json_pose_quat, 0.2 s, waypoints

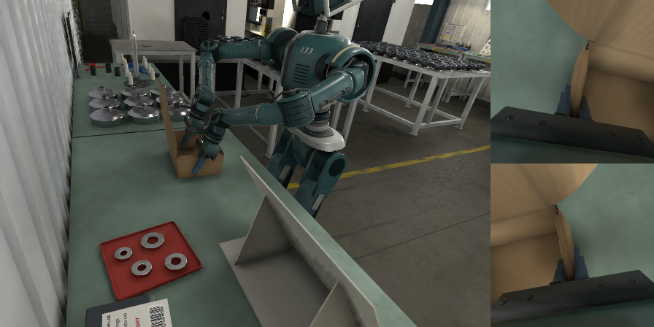R 511 -137 884, 43 -3 -90, -8 -100 0, 9. L 527 82 884, 43 -3 -90, -8 -100 0, 8. Base. Camera 810 992 1454, -41 -77 -49, -90 42 9
{"right": {"position": [0.511, -0.137, 0.884], "rotation": [0.008, 0.975, -0.037, 0.220], "gripper": 0.009}, "left": {"position": [0.527, 0.082, 0.884], "rotation": [0.007, 0.975, -0.039, 0.220], "gripper": 0.008}, "base": [0.000, 0.000, 0.000]}

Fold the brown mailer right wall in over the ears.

{"right": {"position": [0.511, -0.137, 0.872], "rotation": [0.007, 0.975, -0.038, 0.220], "gripper": 0.008}, "left": {"position": [0.527, 0.083, 0.872], "rotation": [0.010, 0.975, -0.038, 0.220]}}
